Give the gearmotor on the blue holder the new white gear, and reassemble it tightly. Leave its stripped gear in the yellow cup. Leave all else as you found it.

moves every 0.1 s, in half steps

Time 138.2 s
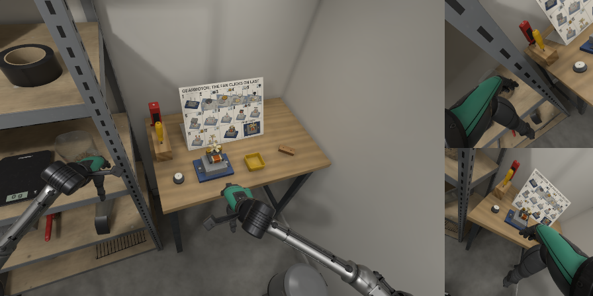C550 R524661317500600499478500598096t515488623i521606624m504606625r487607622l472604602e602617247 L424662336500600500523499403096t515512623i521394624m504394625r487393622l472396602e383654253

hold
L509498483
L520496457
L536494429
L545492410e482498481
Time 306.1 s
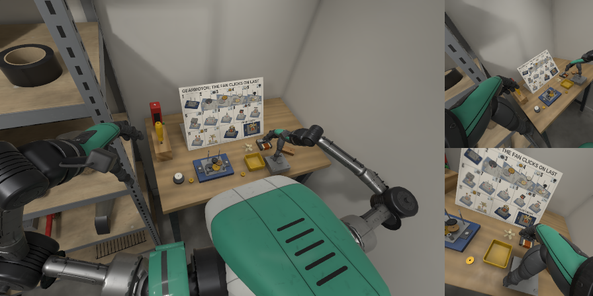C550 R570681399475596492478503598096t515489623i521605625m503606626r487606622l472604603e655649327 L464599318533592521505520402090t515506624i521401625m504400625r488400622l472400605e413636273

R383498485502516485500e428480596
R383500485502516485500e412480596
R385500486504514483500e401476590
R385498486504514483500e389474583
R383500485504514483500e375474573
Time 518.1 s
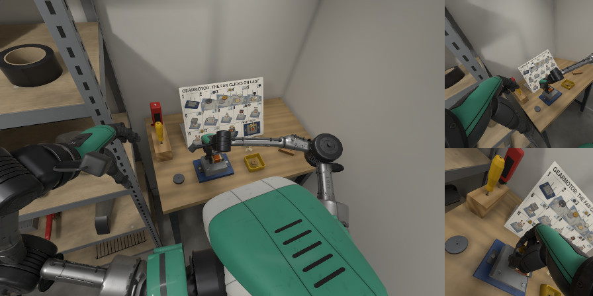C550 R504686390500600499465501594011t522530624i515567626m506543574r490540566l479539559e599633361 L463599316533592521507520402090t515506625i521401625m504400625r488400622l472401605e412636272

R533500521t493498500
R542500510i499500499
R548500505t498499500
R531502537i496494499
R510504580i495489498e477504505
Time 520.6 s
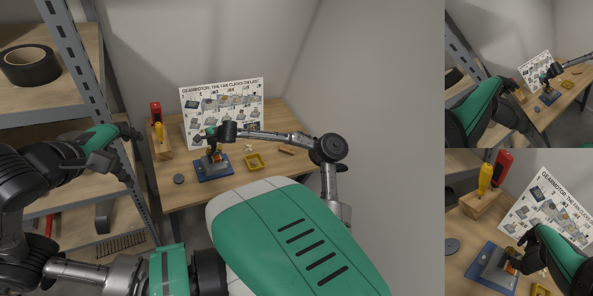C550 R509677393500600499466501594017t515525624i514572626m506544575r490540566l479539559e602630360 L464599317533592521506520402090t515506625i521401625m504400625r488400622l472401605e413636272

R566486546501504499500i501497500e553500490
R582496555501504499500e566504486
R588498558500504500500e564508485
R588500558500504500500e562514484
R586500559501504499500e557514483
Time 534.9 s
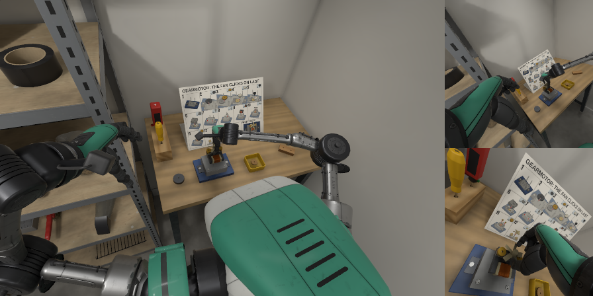C550 R513680398498600504483496598017t515524625i515570626m506544574r490540565l478539558e604631360 L464599317533592521506520402090t515506625i521401625m504400625r488400622l472401605e413636271

hold
R500498500t500499500l501500501
R501484499t500494500i500506500e499488496
R502464496t500488500i500511500e499478493
R507452493t500486500i500513500
R516450488500498500500
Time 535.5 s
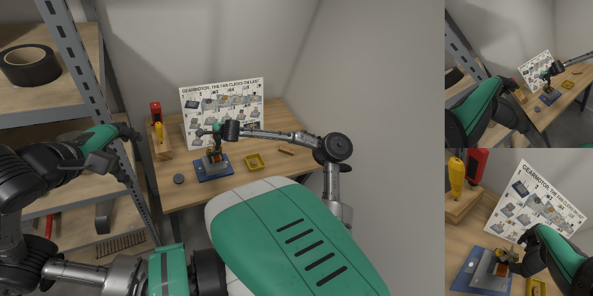C550 R513674397498600504483496598032t515514625i515580626m506544574r490540566l479539559e604628358 L464599317533592521506520402090t515506625i521401625m504400625r488400622l472401605e413636271

R537452475499494499500
R560456459497490497500
R574458451497486497500
R579460447496486496500
R577460448494486497500e578494461
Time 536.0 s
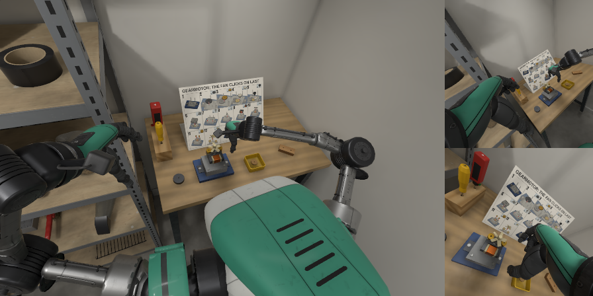C550 R528663387499600502474498597039t515509625i515584626m506544574r490540566l479539559e620626353 L464599317533592521506520402090t515506625i521401625m504400625r488400622l472401605e413636271

R572462451494488497500
R558470460497490497500
R542478469497492497500
R525488483
R510494493
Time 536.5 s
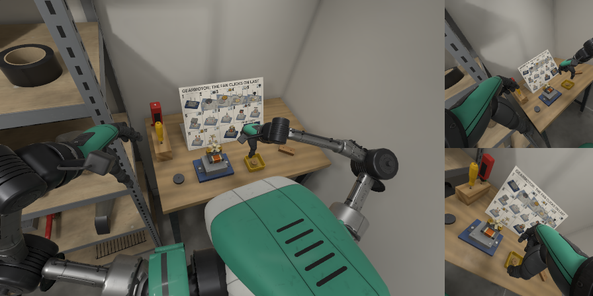C550 R541656378500600500466500594039t515509625i515584626m506544574r490540566l479539559e633626345 L464599317533592521506520402090t515506625i521401625m504400625r488400622l472401605e413636272

hold
hold
hold
hold
hold
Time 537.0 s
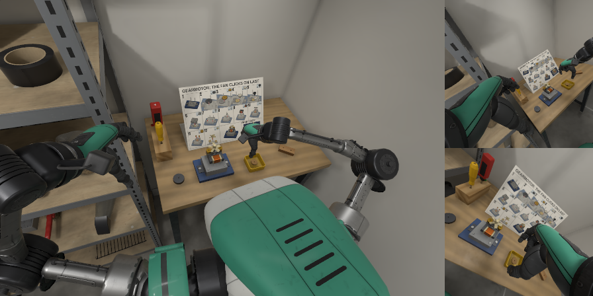C550 R541656378501600499466501594039t515509625i515584626m506544574r490540566l479539559e633626345 L464599317533592521506520402090t515506625i521401625m504400625r488400622l472401605e413636272

hold
hold
hold
hold
hold
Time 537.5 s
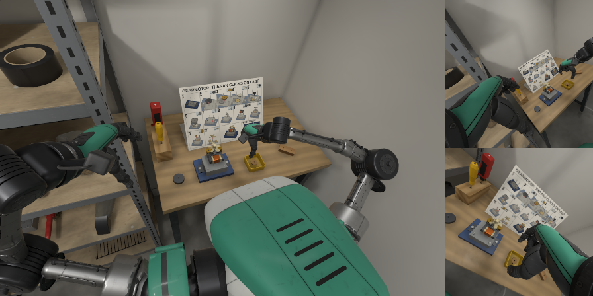C550 R541656378501600499466501594039t515509625i515584626m506544574r490540566l479539559e633626345 L464599317533592521506520402090t515506625i521401625m504400625r488400622l472401605e413636272

done
